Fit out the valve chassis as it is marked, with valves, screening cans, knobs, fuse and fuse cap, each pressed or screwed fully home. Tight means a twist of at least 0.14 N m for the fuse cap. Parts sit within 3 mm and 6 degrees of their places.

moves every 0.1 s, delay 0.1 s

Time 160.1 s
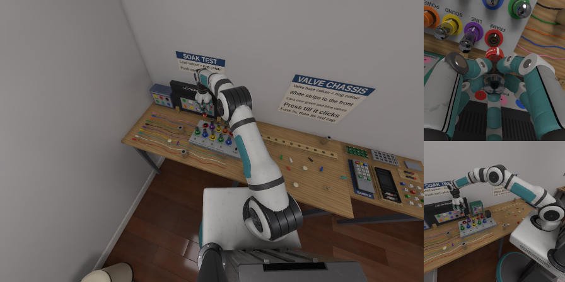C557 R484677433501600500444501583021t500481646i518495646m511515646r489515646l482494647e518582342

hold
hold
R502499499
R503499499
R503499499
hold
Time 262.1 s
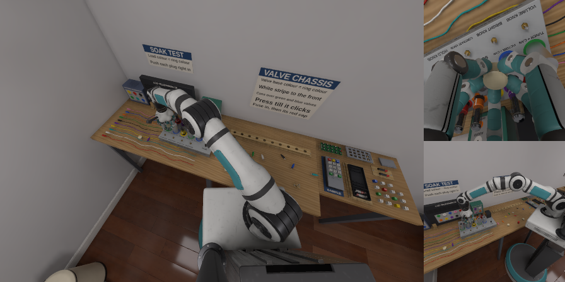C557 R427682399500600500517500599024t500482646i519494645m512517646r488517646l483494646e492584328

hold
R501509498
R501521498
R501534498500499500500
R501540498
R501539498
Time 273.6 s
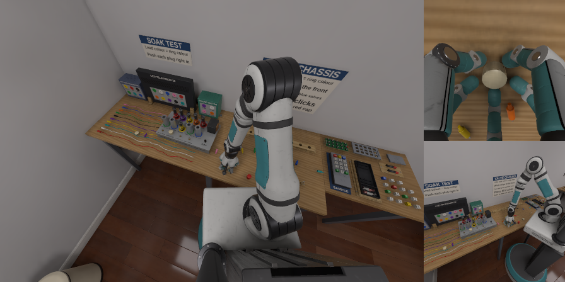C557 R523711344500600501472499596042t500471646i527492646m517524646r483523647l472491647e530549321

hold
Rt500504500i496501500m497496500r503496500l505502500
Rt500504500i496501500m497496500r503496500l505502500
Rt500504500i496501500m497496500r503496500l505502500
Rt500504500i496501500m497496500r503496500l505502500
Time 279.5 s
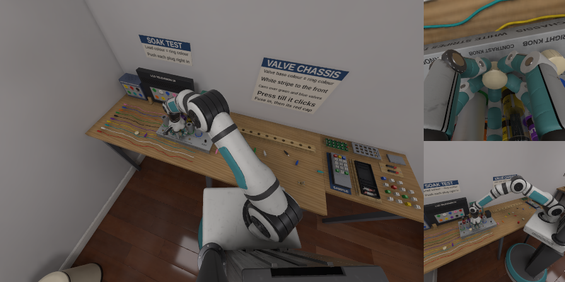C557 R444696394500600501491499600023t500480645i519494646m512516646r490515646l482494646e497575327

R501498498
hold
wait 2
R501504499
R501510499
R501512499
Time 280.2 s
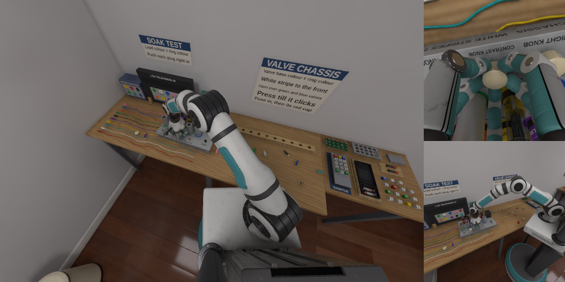C557 R443697393500600501491499600023t500480645i519494646m512516646r490515646l482494646e497576327

R501512498
R501515498i482506489m488484488r511483488l520507488
R501516498
R501516498
R501515498
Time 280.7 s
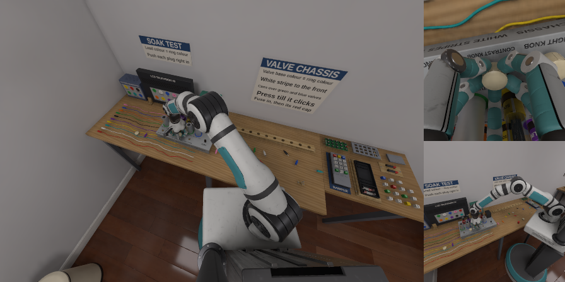C557 R442698395500600502491498600022t500480645i519494645m511516645r490515645l483494645e496578329

R501511498
R501506498
R501505498
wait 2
R501501498
R501496498
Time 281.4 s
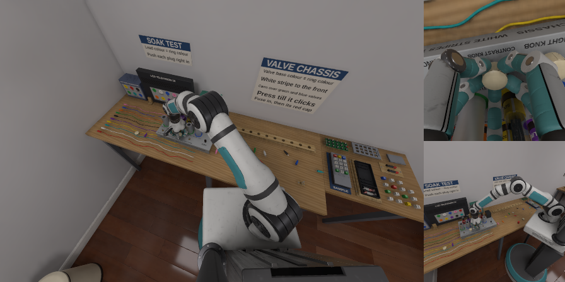C557 R443698394500600501491499600023t500480645i519494645m511516645r490515645l483494646e496577328

R501496498
hold
hold
R501497498t500506497i490503495m494491495r506491495l510503495
R501498499t500499500i499500500m500499500r500499500l501500500
Ri501500500m500501500r499500500l499500500
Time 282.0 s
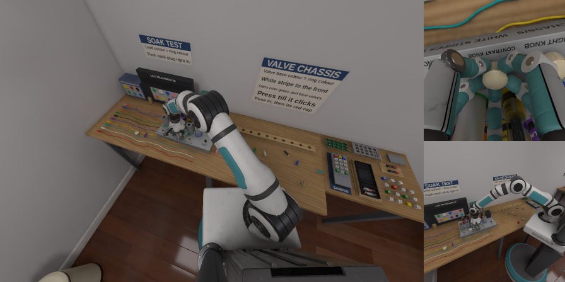C557 R444697393500600501491499600025t500480645i520493646m512517646r490516646l482494646e497576327

Rt500499500
Ri500500499m500500499r500500499l500500499
Rt500499499i500500499m500500499r500500499l499499499
R501497499i501499499r499501499
R501486499t500499500
R501472499
R501458499t500500501
R501450499t500499501i501500501m501501501r498502501l497499501
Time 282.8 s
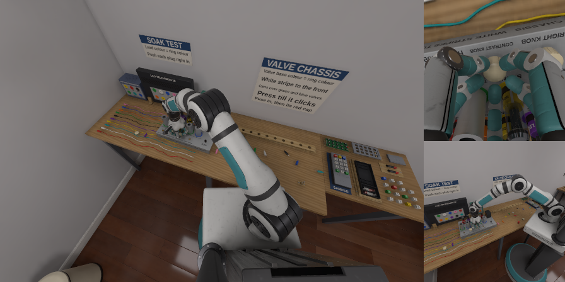C557 R444692393500600501491499600029t500477645i522492645m513519645r488518645l480493645e498573326

R501447499t500498501l496499501
R501451499i501500501m501502501r498502501
R501463499i501500501m501501501
R501475499
R501487499r499501500
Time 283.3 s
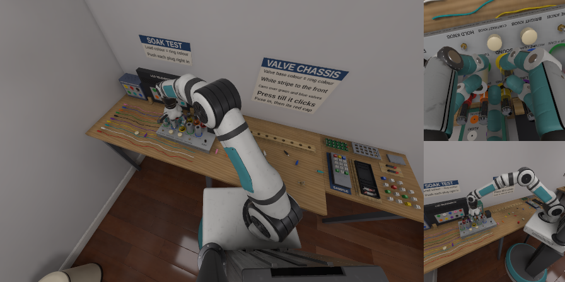C557 R443667394500600501491499600033t500475646i524492646m514520646r486520646l476492646e503562321

Rt500499500
R501499499
hold
hold
B500505500
B500515500
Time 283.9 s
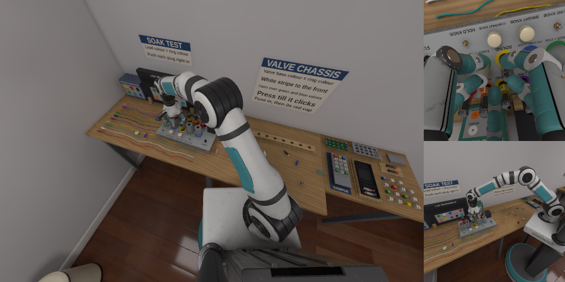C557 R443664393500600501491499600035t500474646i524492647m515520647r485521646l476492646e503561320

B501526500
B501535500
B501543499
B501550499
B502555500
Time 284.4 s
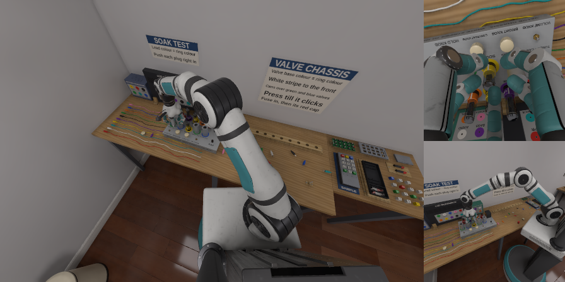C557 R443664393500600501491499600035t500474646i524492647m515520647r485521646l476492646e502562320

B502558500
B501559499
B501558499
B501555500
B502550500
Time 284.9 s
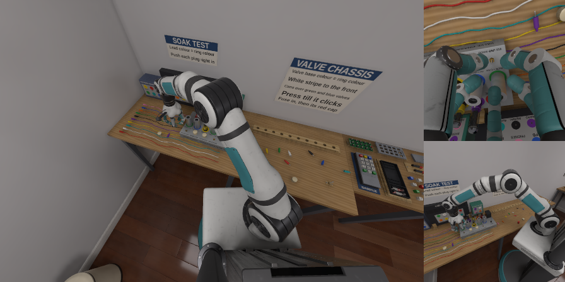C557 R444664393500600501491499600035t500474646i524492647m515520647r485521646l476492646e503561320

B501544499
B501536499
B501527500
B501516500
hold
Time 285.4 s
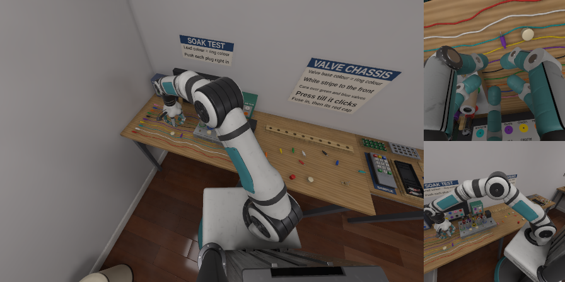C557 R444664393500600501491499600035t500474646i524492647m515520647r485521646l476492646e504561320

hold
hold
hold
hold
hold
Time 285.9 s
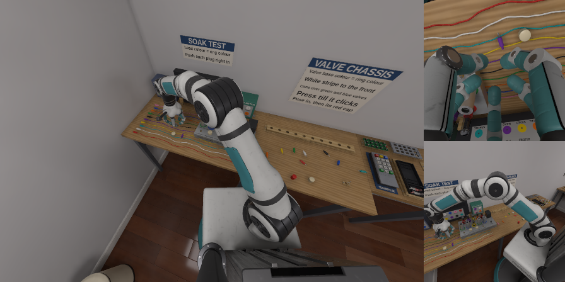C557 R443664394500600501491499600035t500474646i524492647m515520647r485521646l476492646e503561320

hold
hold
R513500494t500497500i503499500m502502500r498502500l497500500
R527503489500499500500m502503500r498503500l496499500
R540504485i503499500
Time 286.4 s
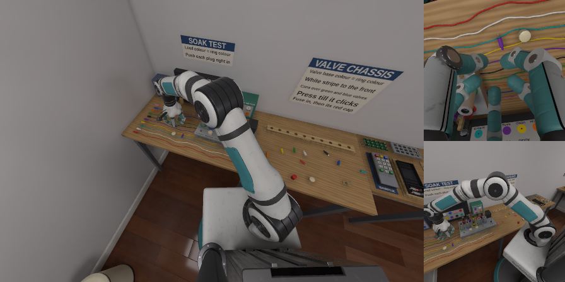C557 R445665393500600501491499600036t500474646i524492647m515521647r485521646l476492646e504560319

R548505481500499500500
R552506479500498500500
R553506479
R554506479500499500500
R554506479500499500500
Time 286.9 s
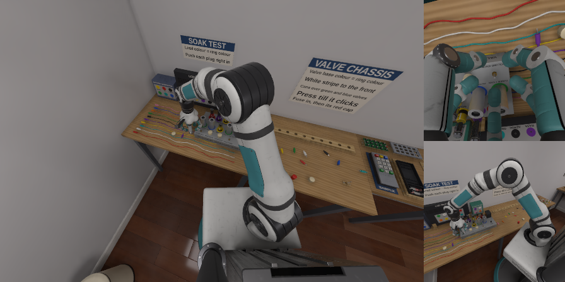C557 R470668384500600501489499599042t500472646i527491647m517523647r483524646l472491646e516548313

R553507479500498499500
R553507480
R553507480500499500500
R553506479500499500500
R553506479499498499500
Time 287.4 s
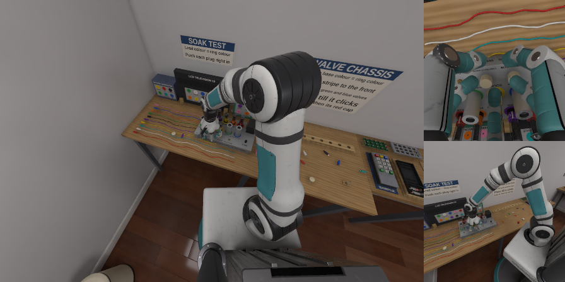C557 R498672374499600501486499599042t500472646i527491647m517523647r483524646l472491646e529539305

R553506479
R553507479500499500500
R553507479500499500500
R553507479500498499500
R553507480
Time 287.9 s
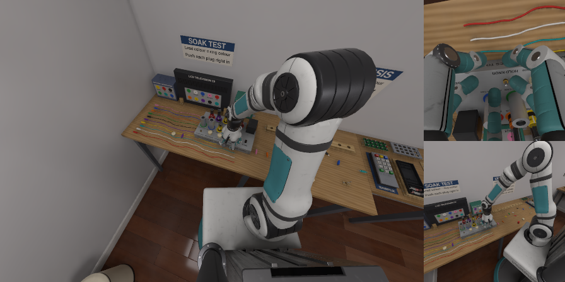C557 R526676363499600501484499599042t500472646i527491647m517523647r483524646l472491646e540535299

R553507480500499499500
R553506479500498499500
R553507479
R553507480500499499500
R553507480500499499500
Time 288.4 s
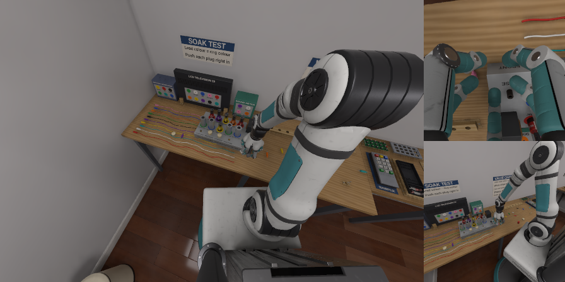C557 R555680353499600501480499598042t500472646i527491647m517523647r483524646l472491646e549534295

R554507480500498499500
R554507480
R553507480500499499500
R553507480500499499500
R553507480500498499500
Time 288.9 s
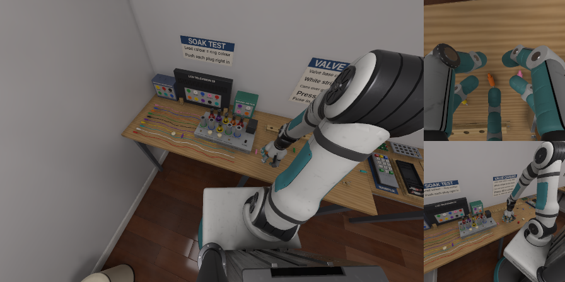C557 R583685343499600501478499598042t500472646i527491647m517523647r483524646l472491646e560535295

R554507480
R554507480499499499500
R553507481499499499500
R553507481500498499500
R553507481
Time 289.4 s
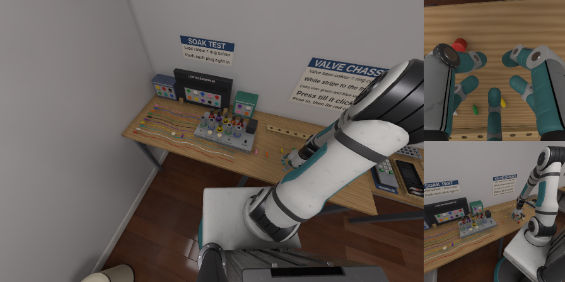C557 R611689332499600501475499597042t500472646i527491647m517523647r483524646l472491646e574539295

R552507481500499499500
R548506482499499499500
R543506484499499500500
R536505487500499500500
R529503489500499499500
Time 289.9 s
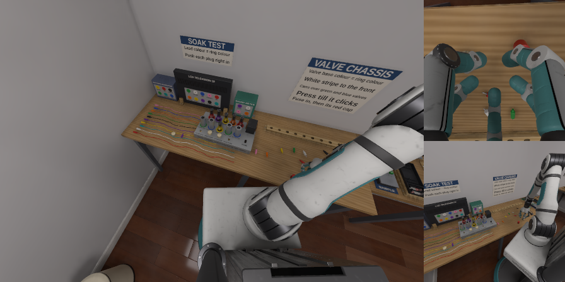C557 R637693323499600501473499596042t500472646i527491647m517523647r483524646l472491646e589545293

R521502491
R514501494
R507500497
R502500499
hold
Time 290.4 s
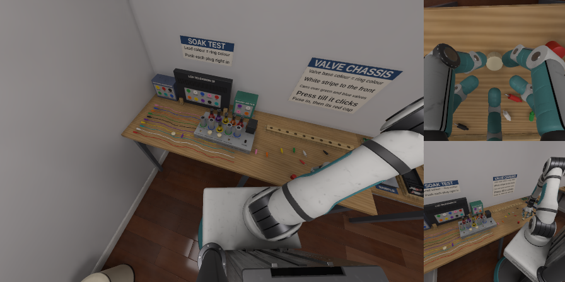C557 R648694319499600501472499596042t500472646i527491647m517523647r483524646l472491646e595549292

R499499500
hold
hold
R498500500
hold
R498499500
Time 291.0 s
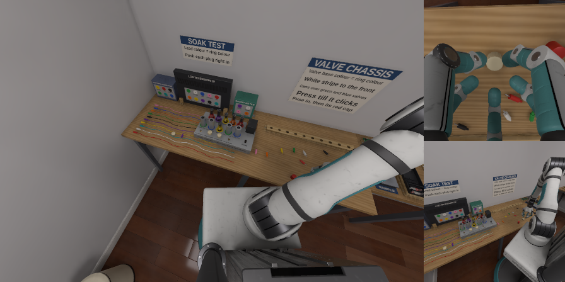C557 R648694320500600501472499596042t500472646i527491647m517523647r483524646l472491646e595549292

hold
R499499500
hold
R500504502
R502512507
R503521510
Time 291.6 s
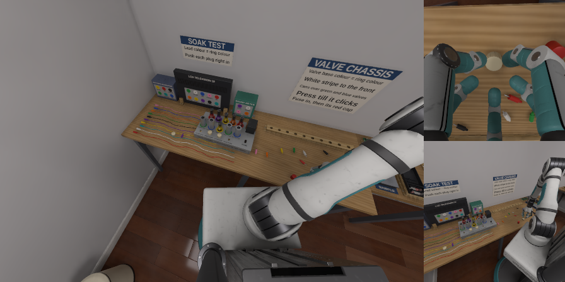C557 R648695320500600501472499596042t500472646i527491647m517523647r483524646l472491646e595549293

R503530509
R502532506
R501525503
R499515500
R499506499
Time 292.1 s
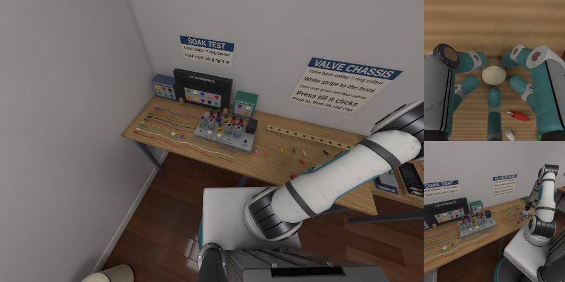C557 R649710324499600501472499596042t500472646i527491647m517523647r483524646l472491646e603559298

R499501499
hold
Rt500502500i497501500m498497500r501498500l503501500
Rt500504500i495502500m497496500r502496500l504502500
R499499500500499500500m497495500l504502500
Rt500504500i495502500m497495500r503496500l505502500
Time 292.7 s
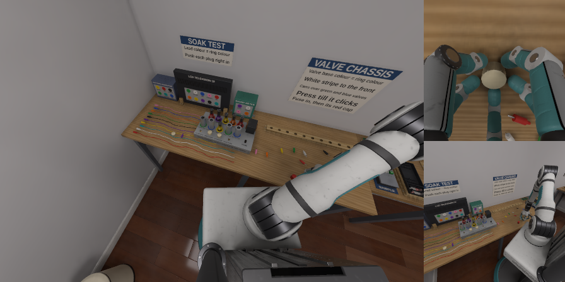C557 R649711324500600501472499596036t500474646i525492647m515521647r484522646l475492647e604560299

Rt500504500i495502500m497495500r503496500l505501500
Rt500504500i495501500m496495500r503496500l505501500
Rt500504501i495501500m496495500r503496500l505501500
Rt500499500i498500499m499498499r501500499l501500499
Rt500505497i491503495m495493495r505494496l508503496
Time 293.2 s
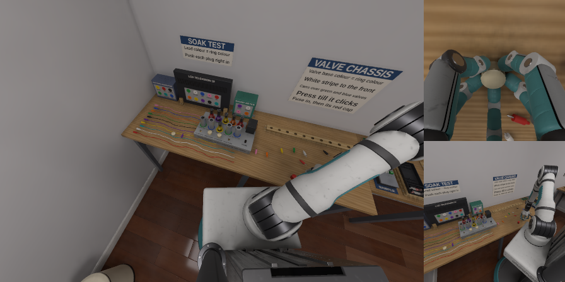C557 R649711324500600501471499596026t500478647i520494648m512516648r487517647l479493647e604560299

Rt500511493i484505490m490486489r510487491l516505490
Rt500515492i479507487m487482487r512483488l521507487
Rm488483488
Rm488484488r512484489
hold
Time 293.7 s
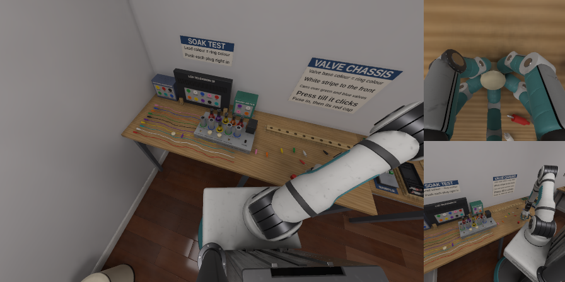C557 R649711324500600501471499596023t500480645i518494646m511514646r488516645l480494646e604560299

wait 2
R499487499
R497473500
R488462505500501500500
R477459511500502500500
R465466517500503500500
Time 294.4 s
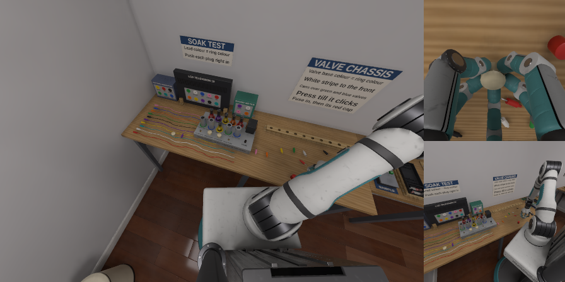C557 R646699326500600501472499596023t500480645i518494646m511514646r488516645l480494646e598554297

R456476521500504500500
R452485523500504500500
R451490524500504501500
R450492524500504501500
R450492524500505501500
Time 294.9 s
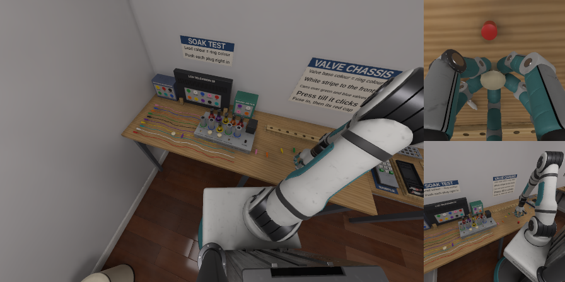C557 R622689337500600500479500598023t500480645i518494646m511514646r488516645l480494646e581543298

R450492523500505501500r511484489l520505488
R450493523501504501500
R451493524501504500500
R451492525501504500500
R450492524500504501500
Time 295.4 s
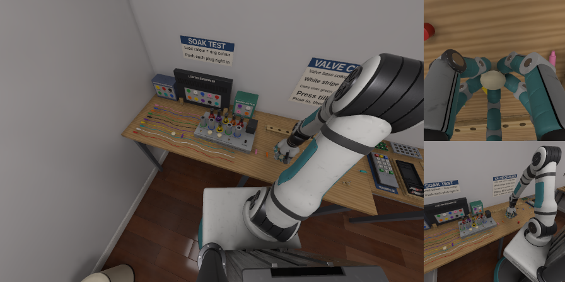C557 R595685350501600501487500599023t500480645i518494646m510514646r488516645l480493646e567538300

R450492524500504501500
R451493524500504501500
R451493524501504501500
R451492524501504501500
R451492525501505501500
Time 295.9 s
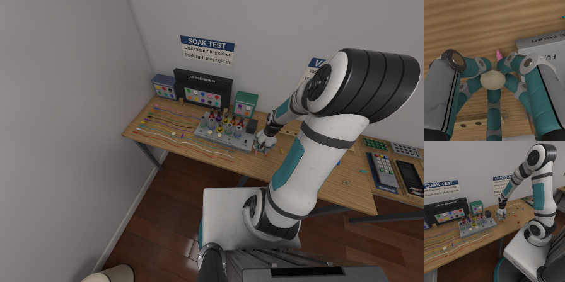C557 R568681362501600501495499600023t500480645i518494646m510514646r488516645l480493646e555537302

R451492525500505501500
R451492525500504501500
R452492525500504501500
R452493524501504501500
R451493524501504501500
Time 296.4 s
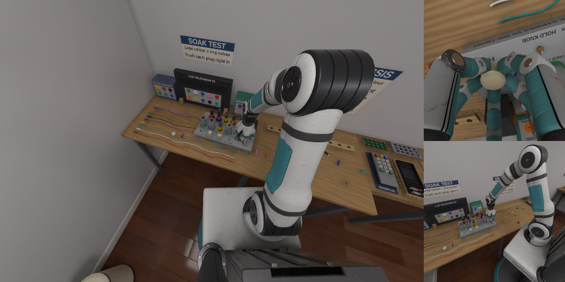C557 R542677375501600500503500600023t500480645i518494646m510514646r488516645l480493646e545538306

R451492523500504501500
R452492524500504501500
R452492524501504501500
R452492524501504501500
R452492524500504501500
